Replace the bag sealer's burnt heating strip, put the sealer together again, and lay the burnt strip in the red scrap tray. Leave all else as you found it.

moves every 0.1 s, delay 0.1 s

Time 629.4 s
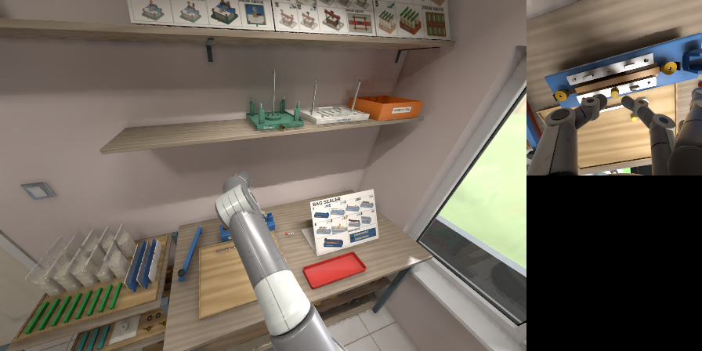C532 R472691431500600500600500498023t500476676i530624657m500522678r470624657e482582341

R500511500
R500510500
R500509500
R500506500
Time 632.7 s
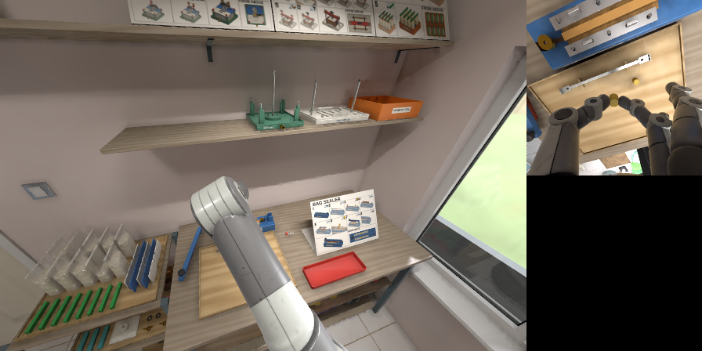C532 R473689401502600500599498488012t500481675i530595677m500516677r470594676e477563321

R501531492
R500529496
R500528499
R500526500
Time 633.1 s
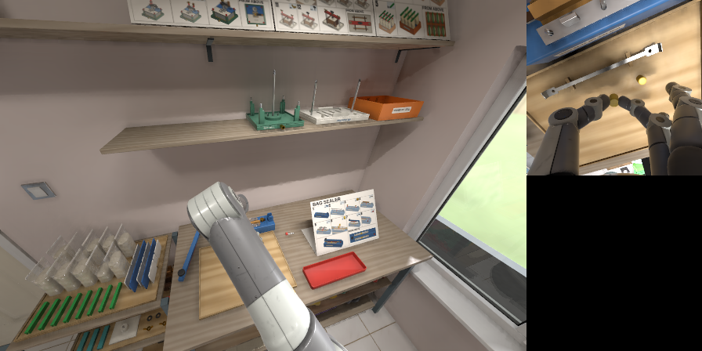C532 R473703398503600499599497486012t500481675i530594677m500516678r470594676e474568323

R501523500
R500516500
R500508500
R500503500
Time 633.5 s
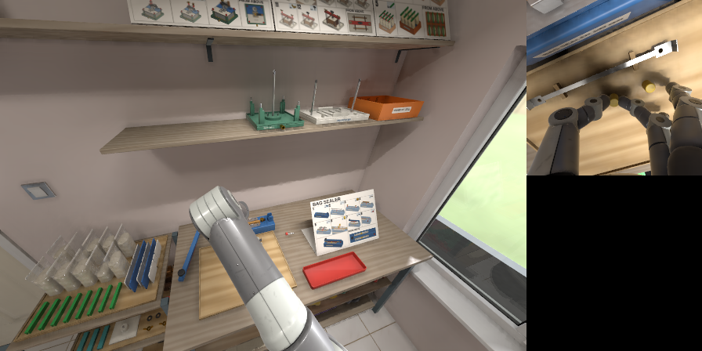C532 R473712398503600499599497486012t500481675i530594677m500516678r470594676e472574327

R500502500t500510496m500484493
Rt500503499m500494498
Rt500499500m500501500
Rt500498500m500502500
Rt500497500m500503500
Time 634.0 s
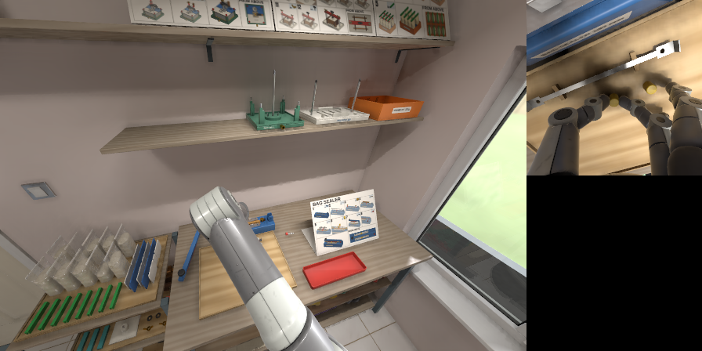C532 R473712398503600499599497487014t500480675i530594677m500517678r470594676e472574327

hold
Rt500498500i500502499m500502500r500502499
Ri500514493m500502500r500513494
Rt500499500i500519489m500502500r500520489
Rt500499500i500522486
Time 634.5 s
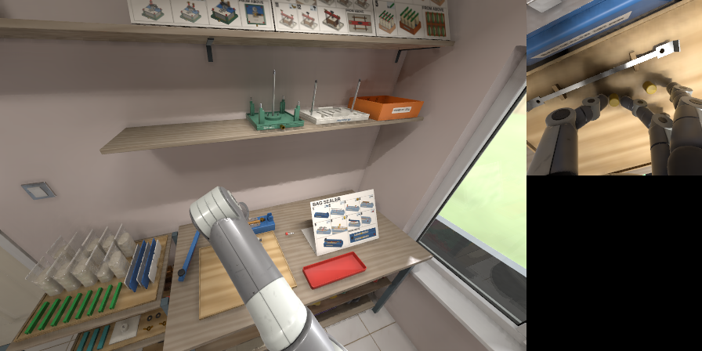C532 R473712398503600499599497486020t500477675i530598675m500521678r470598675e472574327

Ri500515489r500515489
Rt500499501i500511491r500511492
Ri500506495r500509493
Rr500506496
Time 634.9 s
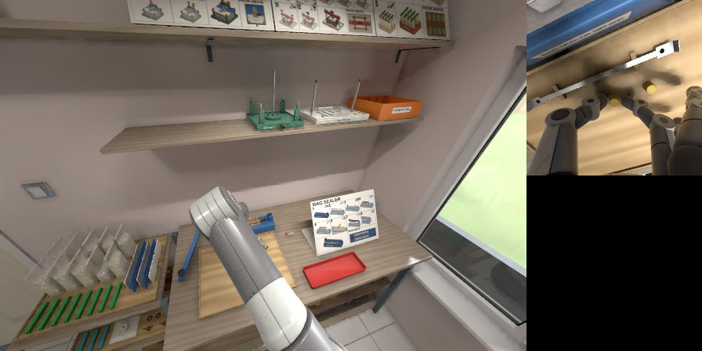C532 R473712398503600499599497486023t500476676i530621660m500522678r470620660e472574327

Ri500502498
R500499500
R500490500
R500481499
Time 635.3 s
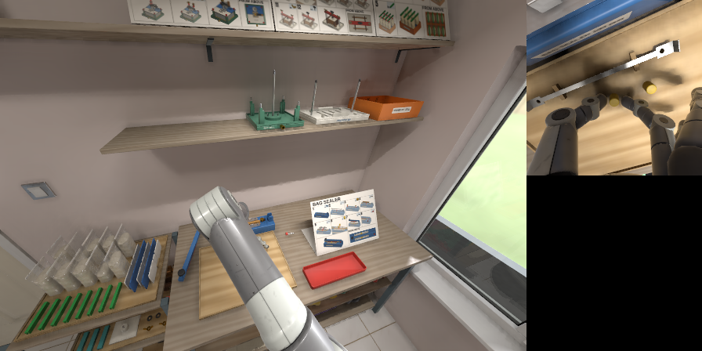C532 R473712398503600499599497486023t500476676i530624657m500522678r470624657e472574327

R500485499
hold
hold
hold
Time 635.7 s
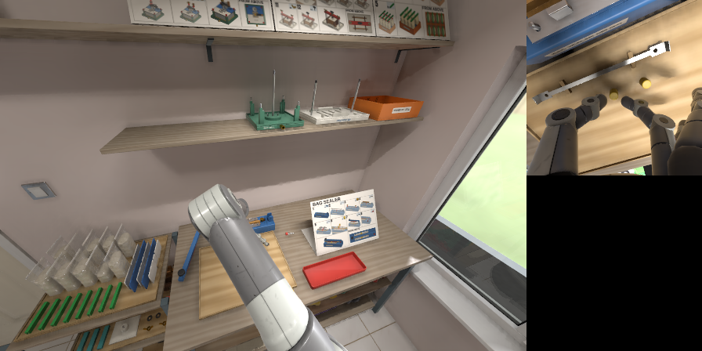C532 R473707398503600500599497487023t500476676i530624657m500522678r470624657e473571325

hold
Rt500496501m500504501
Rt500480506m500520505
Rt500456506m500543505
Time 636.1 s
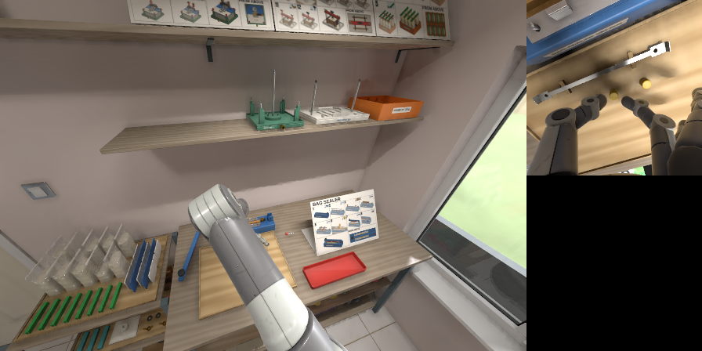C532 R473707398503600499599497486027t500474677i530624657m500524679r470624657e473571325

Rt500442500m500553501
Rt500449494m500548495
Rt500467492m500530494
Rt500485495m500514496
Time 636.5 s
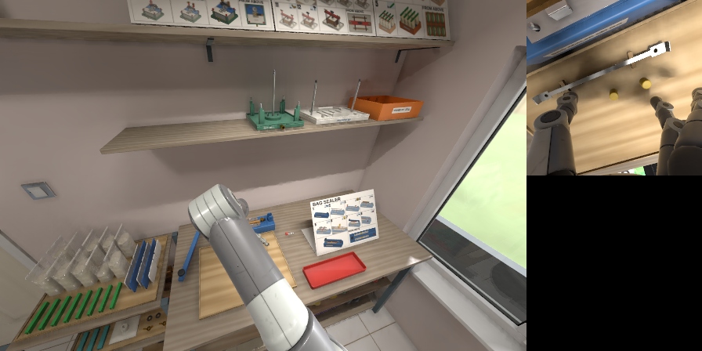C532 R473707398503600499599497486142t500417679i530624657m500582681r470624657e473571325

Rt500494498
hold
R501491501500499500500t500507500m500492500
R501475502500497500500t500511500m500488500
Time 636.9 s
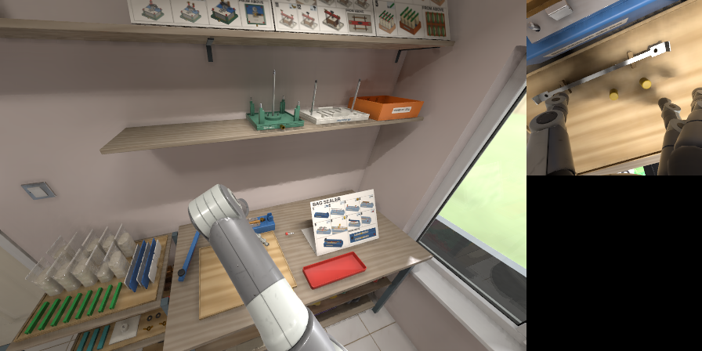C532 R473706398503600499599497487152t500408676i530624657m500590678r470624657e473571325

R502464506500490500500t500511499m500489499
R503463512500480500500t500509499m500490499
R504470518499474500500t500507499m500489499
R504479520499471499500t500507500m500488500
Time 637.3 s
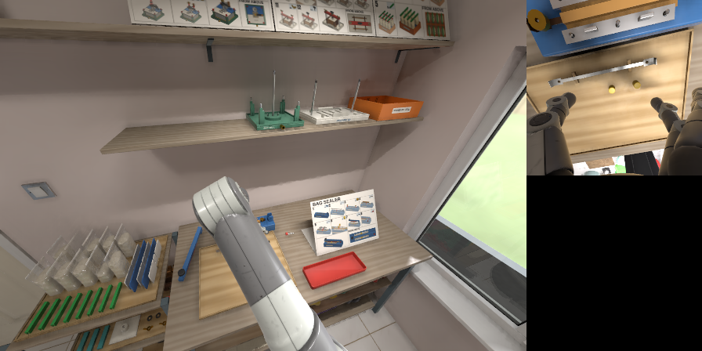C532 R474691402503600501600497509129t500422676i530624657m500574678r470624657e477564322

R504487519500469499500t500507500m500487500
R505492519500469500500t500507500m500487501
R506495519500470500500t500508499m500487500
R505498520500470500500t500508499m500488500
